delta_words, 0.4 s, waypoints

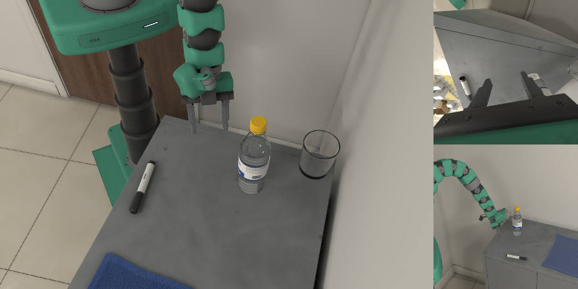R -19 662 565, 5 95 -32, 99 -1 13, 61. Camera 1648, 0 79 61, 100 0 0

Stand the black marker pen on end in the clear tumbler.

R left 138 down 25 near 61 tipnear 2 cw 19 tipleft 1 close 15
